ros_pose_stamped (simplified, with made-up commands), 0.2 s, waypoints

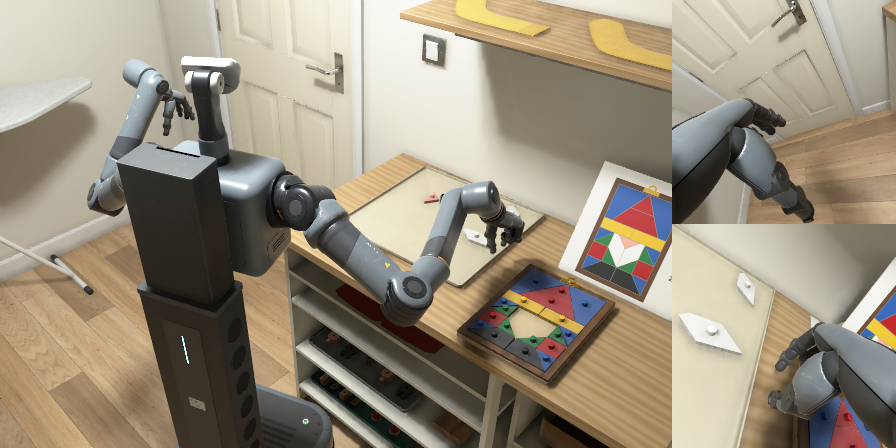R 420 -586 71, -1 0 -100, 83 -56 -1, 15, tips 17 25 124, 25 68 125, 6 44 75, -13 40 67. L 450 426 228, 0 0 -100, -100 0 0, 96, tips 17 13 122, 29 -106 123, 6 -107 125, -18 -107 121. Base. Camera -999 -796 1105, 74 36 -57, 42 -91 -3
right_pose: {position: {x: 0.4203, y: -0.5856, z: 0.0714}, orientation: {x: -0.884, y: -0.468, z: 0.003, w: 0.003}}
right_gripper: {position: 0.0149}
right_thumb: {thumb_x: 0.0168, thumb_y: 0.0246, thumb_z: 0.1236}
right_index: {index_x: 0.0254, index_y: 0.0680, index_z: 0.1253}
right_middle: {middle_x: 0.0056, middle_y: 0.0440, middle_z: 0.0745}
right_ring: {ring_x: -0.0131, ring_y: 0.0404, ring_z: 0.0666}
left_pose: {position: {x: 0.4504, y: 0.4259, z: 0.2283}, orientation: {x: -0.707, y: 0.707, z: 0.000, w: 0.000}}
left_gripper: {position: 0.0960}
left_thumb: {thumb_x: 0.0169, thumb_y: 0.0126, thumb_z: 0.1220}
left_index: {index_x: 0.0291, index_y: -0.1060, index_z: 0.1235}
left_middle: {middle_x: 0.0056, middle_y: -0.1069, middle_z: 0.1246}
left_ring: {ring_x: -0.0180, ring_y: -0.1070, ring_z: 0.1210}
base: {forward: 0.0000, left: 0.0000, turn_left: 0.000}

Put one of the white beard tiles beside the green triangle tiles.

right_pose: {position: {x: 0.4678, y: -0.5458, z: 0.0690}, orientation: {x: -0.896, y: -0.444, z: 0.002, w: -0.001}}
right_gripper: {position: 0.0151}
right_thumb: {thumb_x: 0.0170, thumb_y: 0.0240, thumb_z: 0.1236}
right_index: {index_x: 0.0255, index_y: 0.0684, index_z: 0.1253}
right_middle: {middle_x: 0.0056, middle_y: 0.0441, middle_z: 0.0740}
right_ring: {ring_x: -0.0132, ring_y: 0.0404, ring_z: 0.0661}
left_pose: {position: {x: 0.4506, y: 0.4261, z: 0.2280}, orientation: {x: -0.707, y: 0.707, z: 0.000, w: 0.000}}
base: {forward: 0.0000, left: -0.0002, turn_left: 0.000}
